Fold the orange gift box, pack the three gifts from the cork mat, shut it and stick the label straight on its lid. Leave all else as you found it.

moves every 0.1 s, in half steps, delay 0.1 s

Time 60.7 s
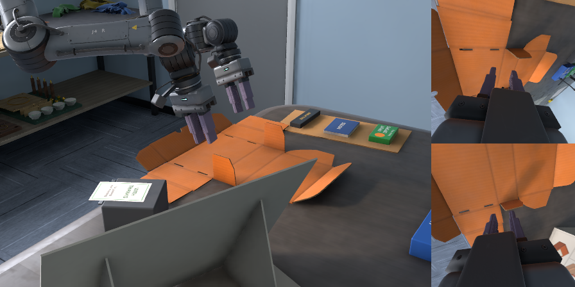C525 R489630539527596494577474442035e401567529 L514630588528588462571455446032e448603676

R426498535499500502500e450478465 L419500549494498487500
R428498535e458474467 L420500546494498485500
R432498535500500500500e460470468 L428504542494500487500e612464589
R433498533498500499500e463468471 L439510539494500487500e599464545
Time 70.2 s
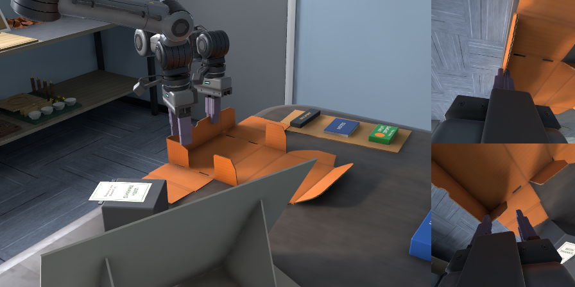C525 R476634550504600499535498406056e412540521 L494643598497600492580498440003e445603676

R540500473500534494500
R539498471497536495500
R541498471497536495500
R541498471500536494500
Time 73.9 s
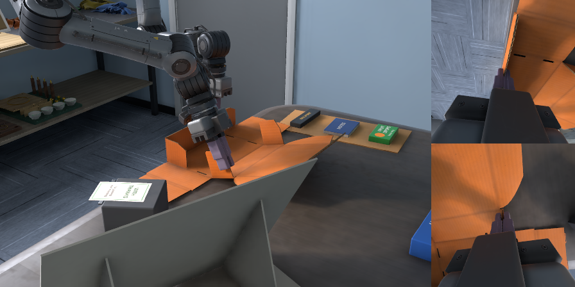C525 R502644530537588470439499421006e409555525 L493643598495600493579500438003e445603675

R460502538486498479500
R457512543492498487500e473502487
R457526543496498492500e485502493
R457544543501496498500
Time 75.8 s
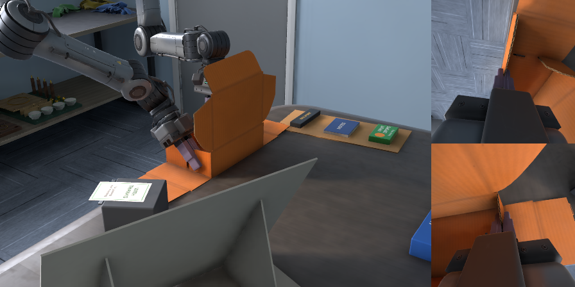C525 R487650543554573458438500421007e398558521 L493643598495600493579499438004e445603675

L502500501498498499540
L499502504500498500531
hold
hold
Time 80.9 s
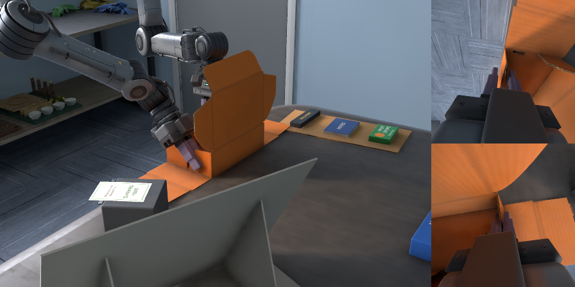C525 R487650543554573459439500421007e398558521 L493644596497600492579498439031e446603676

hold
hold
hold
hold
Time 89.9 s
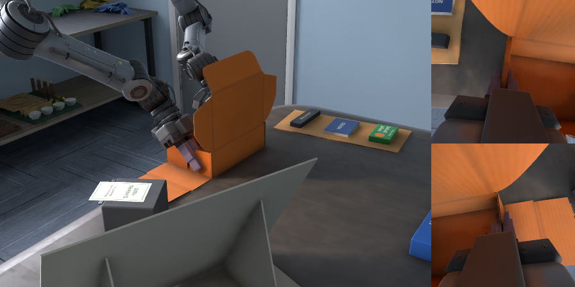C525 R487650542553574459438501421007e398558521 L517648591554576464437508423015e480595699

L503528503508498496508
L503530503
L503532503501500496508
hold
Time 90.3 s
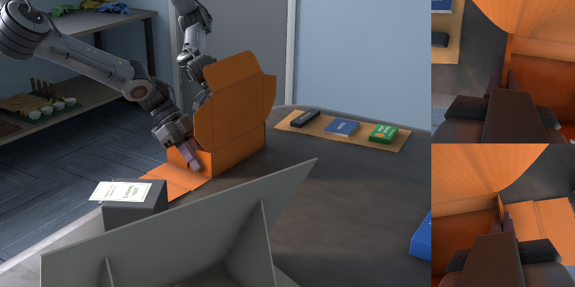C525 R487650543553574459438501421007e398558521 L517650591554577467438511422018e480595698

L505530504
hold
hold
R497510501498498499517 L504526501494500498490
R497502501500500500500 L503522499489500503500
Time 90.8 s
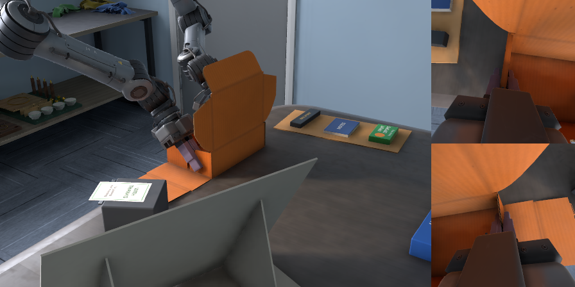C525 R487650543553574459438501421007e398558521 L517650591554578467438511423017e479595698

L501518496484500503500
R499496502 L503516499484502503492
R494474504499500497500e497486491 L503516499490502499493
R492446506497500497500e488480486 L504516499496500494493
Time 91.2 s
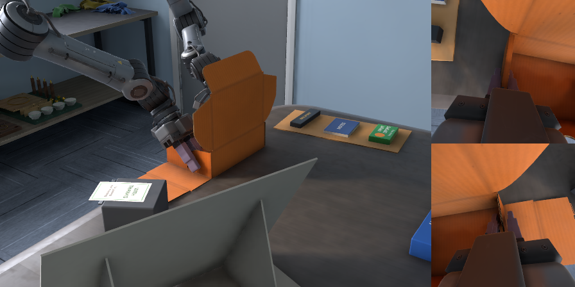C525 R486650543553574459438501421024e398558521 L516650591548579462438500422013e474597700

R487430506495500496500e478482482 L504516499496500494493
R484430505495502496476e476486484
R475452494499502497500e466488483
R461476477e456478475
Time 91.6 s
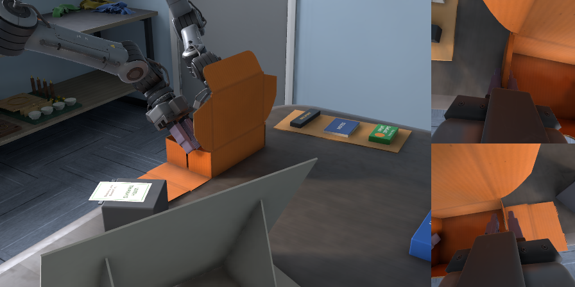C525 R484636544555571456438500422024e393555517 L516650591548579461438500422013e474598700

R438492457504500501500e441462468
R426500442508500502500e425450465
R423512433508500502500e417452471
R426524430508500501500e420460480
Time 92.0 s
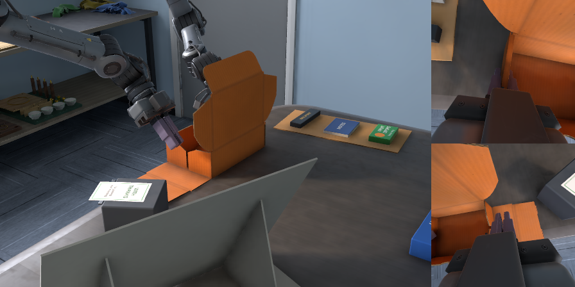C525 R471633536554573458437502422000e380547511 L516650591548579461438500422013e474597700

R435532428508498501500
R443536431506498502500
R457530446504500501500
R470522463504500501500
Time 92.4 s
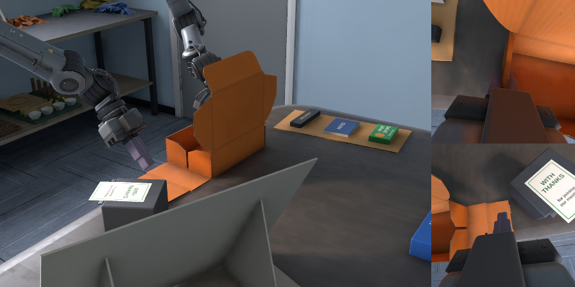C525 R457639520554576463438506422000e364541508 L516650591548579461437500422013e474597700

R485512481
hold
hold
hold
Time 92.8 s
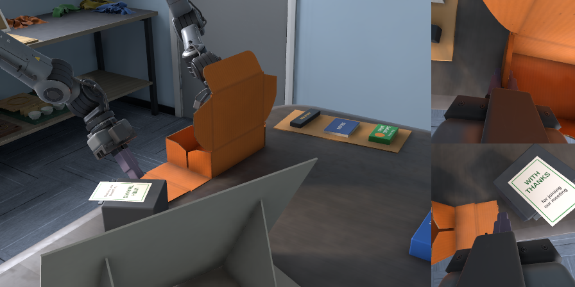C525 R453642515554576464438507422000e360540509 L516650591548579461437500422013e474597700

R496500499509502492500 L504516501490500499500
R495502496520502483500e475490500 L506516502484500503500
R493502496523500482500 L508516502481500506500
R497500497521500482500 L507516504481500506500
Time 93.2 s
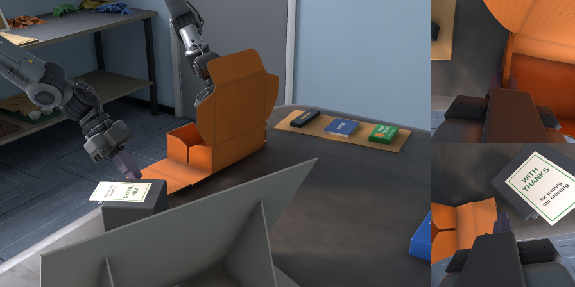C525 R452642514559575471438519424000e357539509 L517650591545578457438492422013e472598702

R504504508517500487500 L507516504482498505500
R513508517511500493500 L507518504484498505500
R523508526506500496500
R524504531503500497500
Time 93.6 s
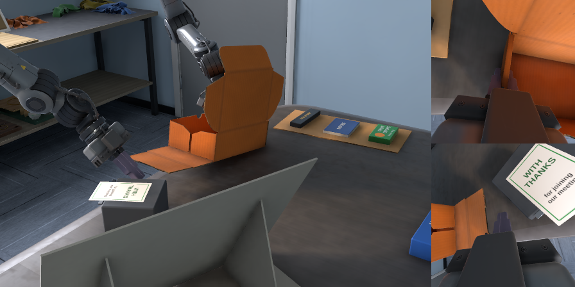C525 R454643517565573479440533427000e355540509 L517650592538577449439479423013e467599705

R519500525 L503516499501500490500
R513496519 L501516498507500485500
R517490525 L501516496509500484500
R520482528 L501516496509500484500
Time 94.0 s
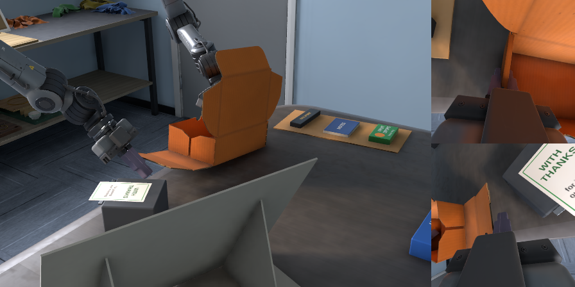C525 R458643521566572480441534427000e358542509 L517650591542578453438487422013e468599704

R522470528 L499516496509500484500
R524462531500500500518e516488495 L499516496509500484500
R532454538e523488495 L501516498
R534454543500500500538e533490496 L503516499498500493500
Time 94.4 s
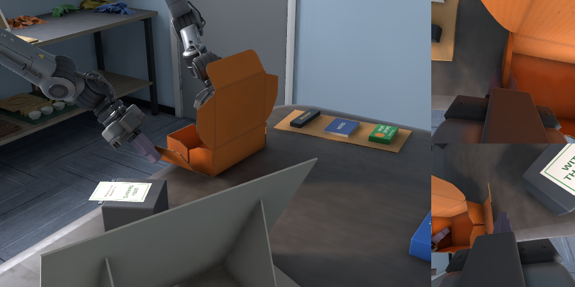C525 R464636528566572480441534427000e361541509 L517650591548579461438499422013e473598701

R533462542e532496498
R530474537500500500540e532502500
R528488536503502499533e535510503
R528500536503500497530e537512504
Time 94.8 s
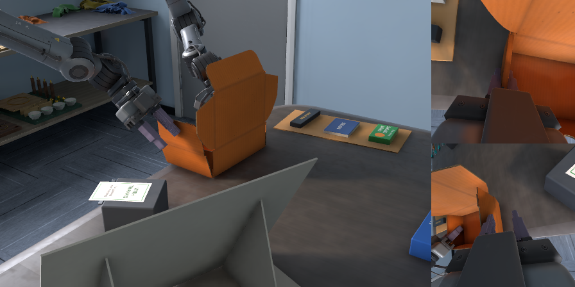C525 R471628537567572480441535427046e368540508 L517650591548579461438499422013e473598700

R528514536
R528522536503500497500
R529532539508500494500
R529536539508500494495
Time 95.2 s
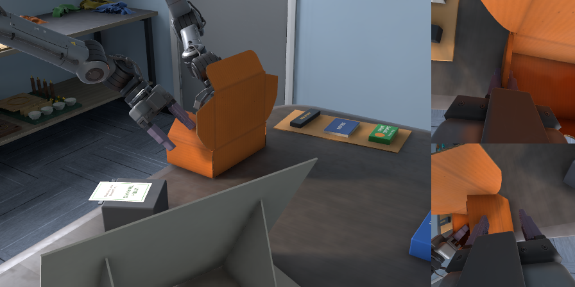C525 R477631545569571482442538428069e376544510 L517650591548578461438499422013e473598700

R524528531499500502500
R514524521488498511489
R507524511480498517500e549510516
R501526504477500520492e551512519
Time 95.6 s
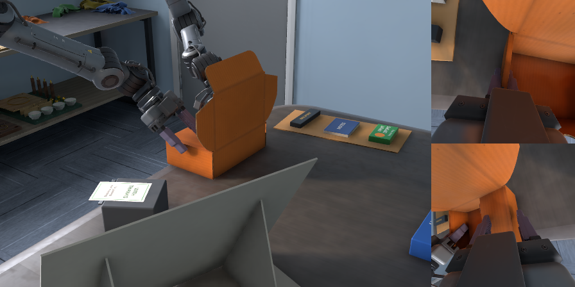C525 R482637551566572479441533427058e384550513 L517650591548579461438500422013e473598700

R498528499474500521500
R493528496474500521488
R492524491477502520500
R495524490482500517493
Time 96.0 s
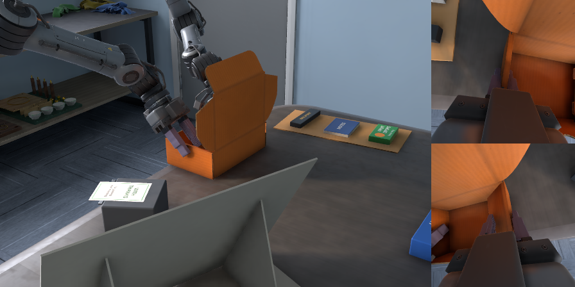C525 R482642551555576465437510423038e394554518 L517650591548578461438500422013e473598700

R498528487488500511496
R500530487e516502507
R500524487
R499518489499500502468
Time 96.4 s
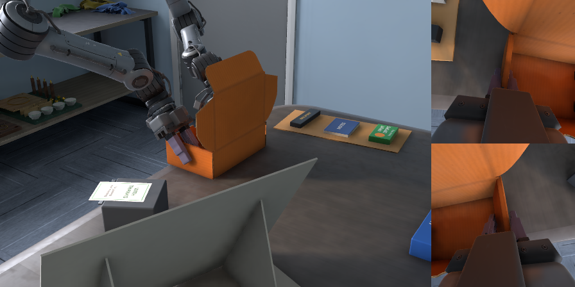C525 R482648549550576460437500422032e398558521 L517650591548579461438500422013e473598700

R495510490494500504500
R490504491489500509500
R489502488488500511500
R487500483488502511500
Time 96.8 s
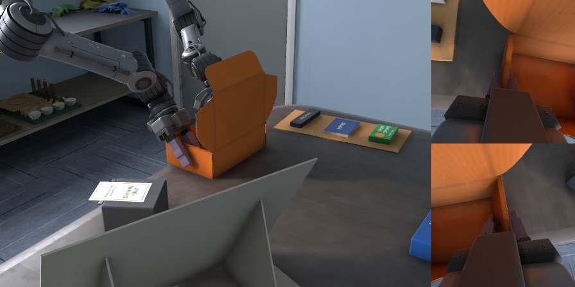C525 R482649548548576457438495422033e399559522 L517650591548578461438500422013e473598700

R487500481489502509500 L502516501
R492502487
hold
hold
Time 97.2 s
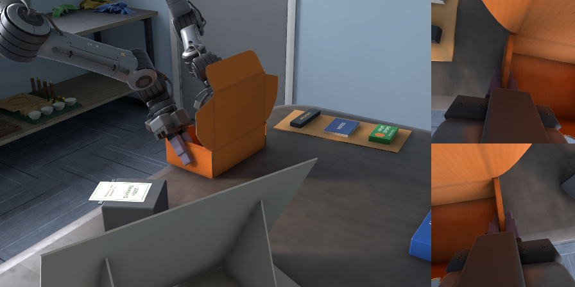C525 R481648547546577455438492422014e398560522 L517650591548578461438500422013e473598700

hold
R496512494492502504508
R496518492
R496520492
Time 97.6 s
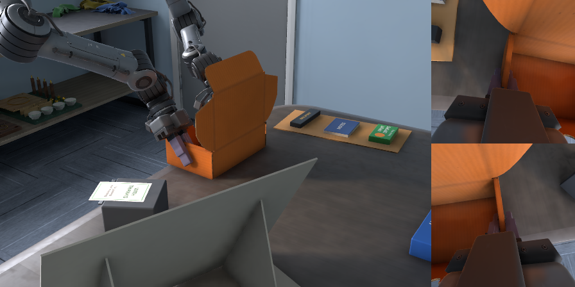C525 R481649546546577455438492422015e399560522 L517650591548578461438500422013e473598700

R494526492
R494530492495502503508
R494532492e518504510
R494530492e518498508
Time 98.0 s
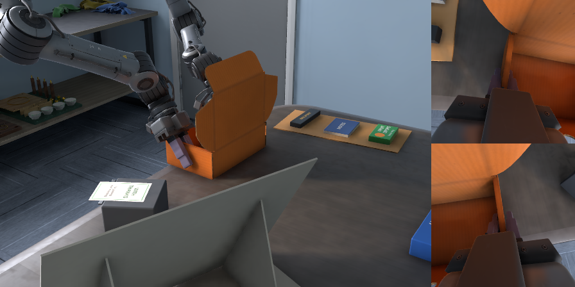C525 R481650546544577455438490422017e399561523 L517650591548578461438500422013e473598700

hold
hold
hold
R499526496503502490513 L501522498496502494517
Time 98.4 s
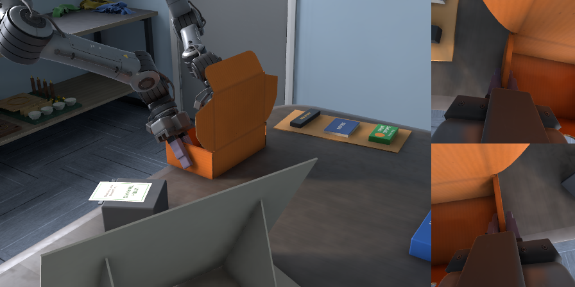C525 R481650546544578455438490422017e399561524 L517650591548578461438500422013e473598700

R501526498512502483500 L499526496
R501526496507500485500 L499528496
R498528493 L499530496
R498528493
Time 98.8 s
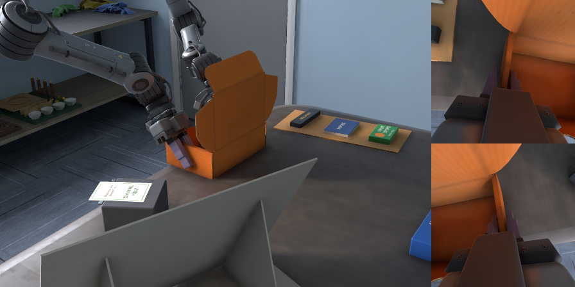C525 R482651547548579462437501422026e397558521 L517650590548578461437500422030e473598700

R498526493
R498512493 L501514498
R496492494e508484494 L500494500
R487458500e494478485 L492460506
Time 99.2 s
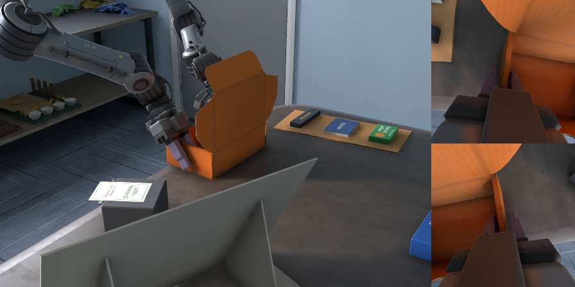C525 R481650547547579461437500423030e397559521 L517650590548579461437500422030e473598700

R482424509e476480482 L486426510
R486418512 L489418515
R487430508 L494430517
R479450500 L499452523500500500500
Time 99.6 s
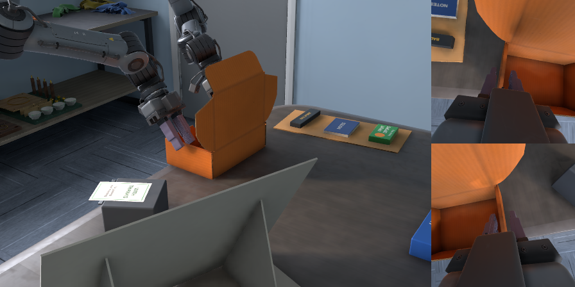C525 R477634548550577460437500422030e391557518 L514634594550577459437500422030e477596705

R468468489 L504470533502500501500
R451478478501500503500e456484481 L509480549501500503500
R440484470503502503500e446474478 L516484562503500503500
R447488474503502503500 L513490557
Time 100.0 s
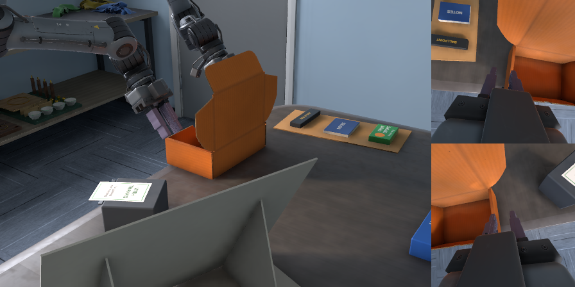C525 R469628545549578461437500422030e384556515 L515628602548578460437499422030e472596711

R464492482501500503500 L510492541
R482496490 L508496521
hold
hold
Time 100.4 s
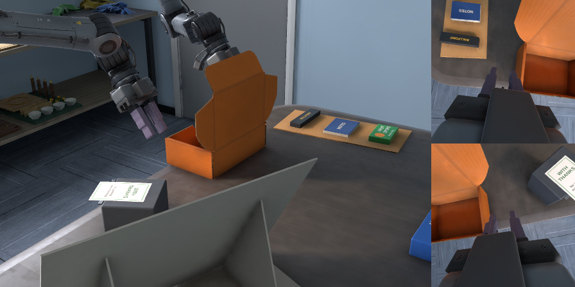C525 R462626542548579461437500422030e375552512 L517627610548578461437500423030e463597717

hold
hold
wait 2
L501500498
hold
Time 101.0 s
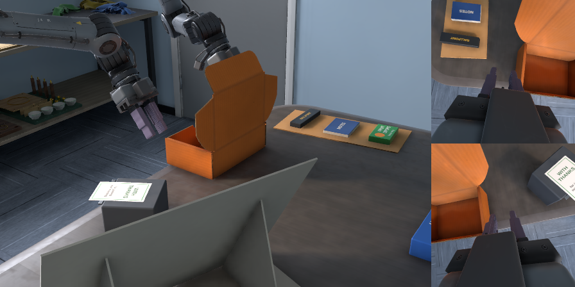C525 R462626542548579461437500422030e375552512 L517627610548578461437500422030e463597717

hold
L500502500
hold
L508502501504506501530
L523504506509518499500
L531506508513528498500
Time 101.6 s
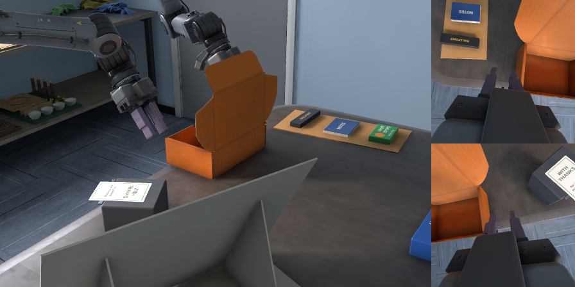C525 R462626542548579461437500422030e375552512 L518627610547579461435501424030e461598715

L534508511516530497500
L536510514516530497500
L537506514516532497500
L536508514516532497500
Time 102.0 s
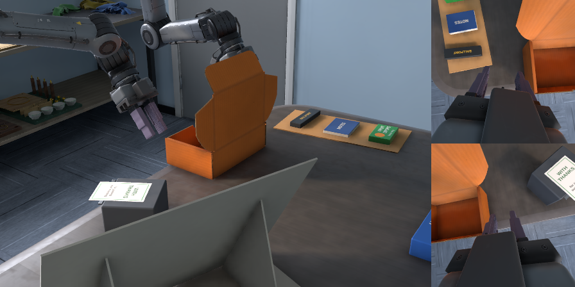C525 R462626542548579461437500422030e375552512 L526628612540582460420510441060e447603699

L536508512516530497500
L536508512515530499500
L536508512515530499500
L536506512516532497500
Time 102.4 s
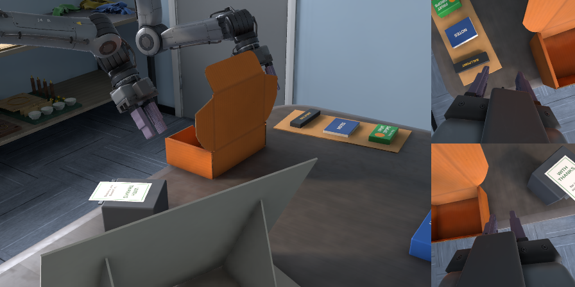C525 R462627542548579461437500422030e375552512 L534630615532586461409517463060e447604680

L537506514516532497500
L536506514516530497500
L536508514516530497500
L536508514516530497500e540480469
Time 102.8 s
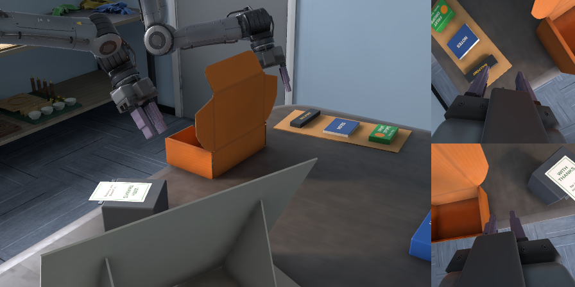C525 R462626542548579461437500422030e375552512 L542632618525590464403523489060e455600667

L536506514515530499500e536484474
L536506514515530499500e540484486
L537506516516530497500e544488500
L537506516514530496500e544490508
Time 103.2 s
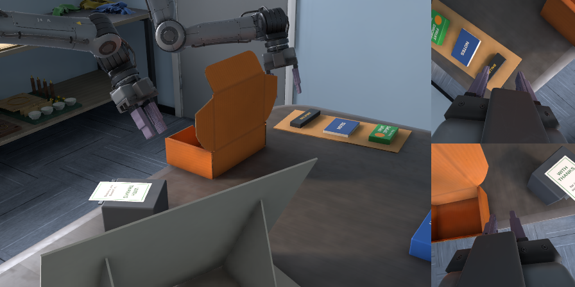C525 R462626542548579461437500422030e375552512 L550633621518593469404524515060e465597661

L537506516514532496500e544490512
L537506514516532497500e547488517
L537506514516530497500e550486520
L534510513513528498500e551484523
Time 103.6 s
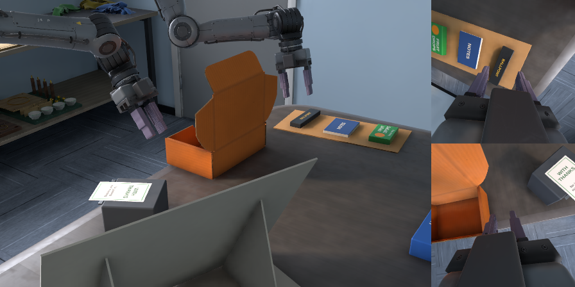C525 R462627542548579461437500422030e375552512 L558635624514596476412523541060e475594663

L528518511512524502500e551482523
L518528508513516506500e546482521
L510538503511506512500e537482516
L502534501506500513500
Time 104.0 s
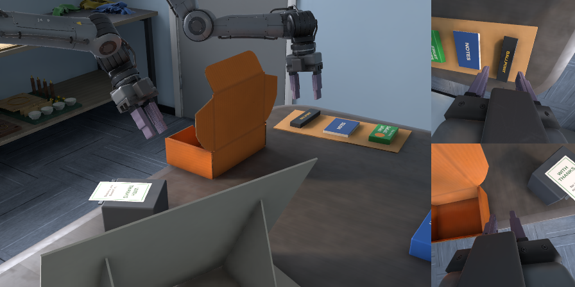C525 R462626542548579461437500422030e375552512 L564639627509598484421516558060e486590668

hold
L500502500
hold
hold
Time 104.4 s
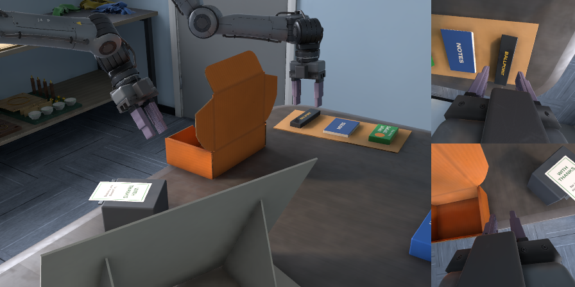C525 R462627542548579461437500422030e375552512 L564643627503599487420510559060e489588669

L501514498505500510500
L501530496508500520500
L503538497506500513500
L503540499503500503469
